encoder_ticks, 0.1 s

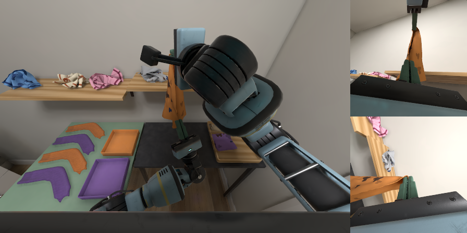R joints 79 6 -46 126 6 -100 -44, 467 2 591, 95 29 -11, 11 2 99, 2. L joints 37 -5 -65 79 -120 -89 82, 424 -15 364, 53 30 79, 50 -86 -1, 2. Torso joints 508. Base. Head 0 42. Camera 109 0 680, 74 0 -67, 0 -100 0
2952,2118,1524,3483,2119,912,1549,2,2469,1995,1303,2946,685,1031,2986,2,508,0,0,2048,2049,2526

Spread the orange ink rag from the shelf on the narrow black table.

2946,2123,1524,3486,2117,918,1550,3,2456,2008,1308,2977,702,1054,2964,3,508,0,0,2048,2049,2526
